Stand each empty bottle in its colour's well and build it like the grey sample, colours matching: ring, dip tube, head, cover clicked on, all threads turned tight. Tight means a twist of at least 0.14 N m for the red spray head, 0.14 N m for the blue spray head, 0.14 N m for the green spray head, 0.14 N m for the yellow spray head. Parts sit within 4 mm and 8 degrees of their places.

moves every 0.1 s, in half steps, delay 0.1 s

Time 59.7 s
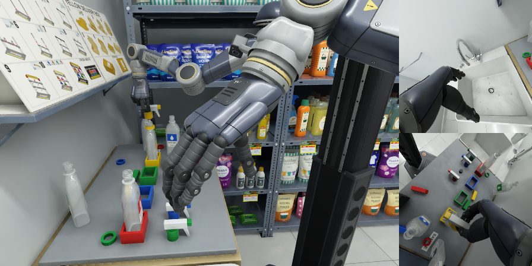C521 R438561490497588547508547412014t515532624i524561626m506562625r490542556l478542551e492525448 L503542311500600500591500541096t515512623i521394624m504394625r487393622l472396602e590516282

hold
R505498498
R506498496
R503500497
hold
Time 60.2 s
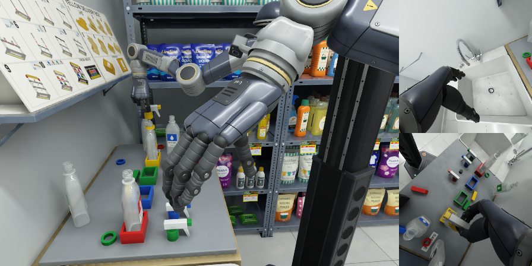C521 R438561489497588546508547412014t515532624i524561626m506562625r490542556l478542551e492526448 L503542311500600500591500541096t515512623i521394624m504394625r487393622l472396602e590516282

hold
R504510502493504501500
R503524503485508500500
R503526503
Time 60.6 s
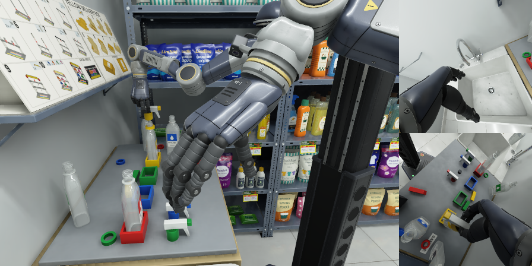C521 R438563489497590543506543410014t515532624i524561626m506562625r490542556l478542551e492526448 L503542311500600500591500541096t515512623i521394624m504394625r487393622l472396602e590516282

R502520501
R503512503
R504504506498500499500t503511497m499494497r500501500
R502500510494502499500
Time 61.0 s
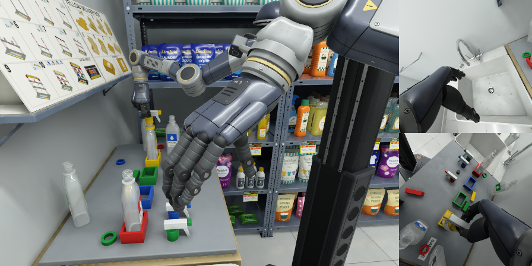C521 R438568490498591540505540409014t515532624i524561626m506562625r490542556l478542551e492527450 L502542311500600500591500541096t515512623i521394624m504394625r487393622l472396602e590516282

R502502510487500501500
R503502514478500499500
R502502516475500498500
R503502512478500499500
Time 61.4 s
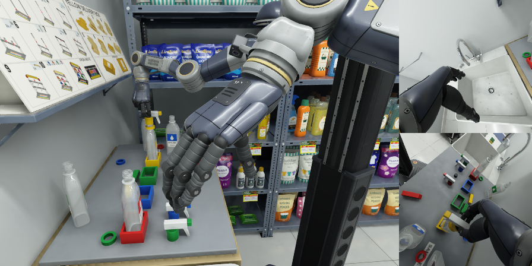C521 R438568492499596529505529404014t516532624i524561626m505561625r490543556l478542551e491524456 L503542311500600500591500541096t515512623i521394624m504394625r487393622l472396602e590516282

R501502507487500501500
R504502502494500499500
hold
Rt501511497m500496498
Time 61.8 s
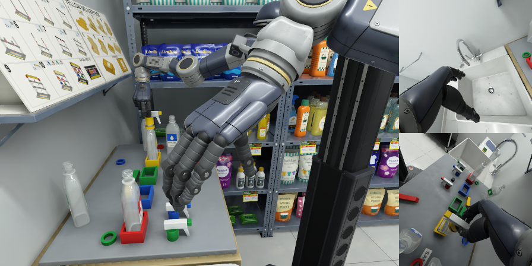C521 R438569493500598520505520402014t516532624i524561626m505561624r490543556l478542551e491520463 L503542311500600500591500541096t515512623i521394624m504394625r487393622l472396602e590516282

hold
R502500501
hold
R504500502500502500500t501513496i499491497m500495498
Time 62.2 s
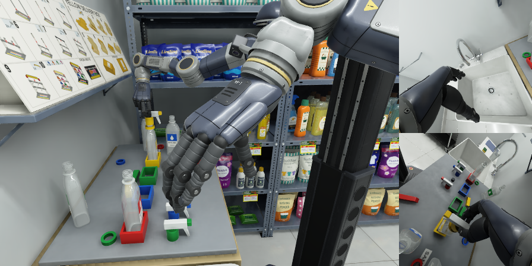C521 R438569493500598520505520402014t516532624i524561626m505561624r490543556l478542551e491520463 L503542311500600500591500541096t515512623i521394624m504394625r487393622l472396602e590516282

R503500499500522500500t501522492i498487495m500491496l500499501
R501500498500548500500t502527489i497484494m500488495e500510474
R500500500500576500500
R499500502502596501500l500501500
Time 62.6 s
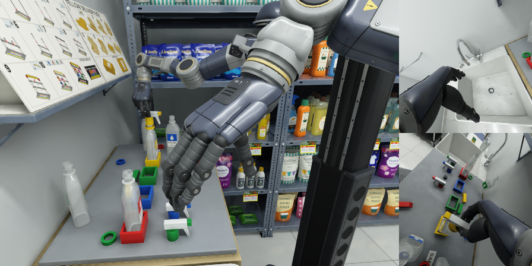C521 R438569493505598520480520404013t515533624i523560625m506561624r490543556l478541551e491521460 L503542311500600500591500541096t515512623i521394624m504394625r487393622l472396602e590516282

R499500502502604501500
R501500503500608500500e509522434
R501500503500608500500
R501500503500608500500
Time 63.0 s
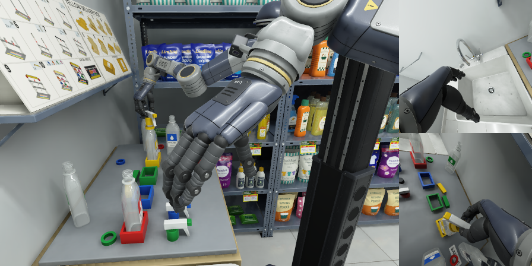C521 R437569493518598510418520447013t514533624i523560625m506561624r490543556l478542551e492527448 L503542311500600500591500541096t515512623i521394624m504394625r487393622l472396602e590516282

R500500504500606500500e515514435
R502500505501606498500
R503500503501608498500
R503500503502608501500e515504450
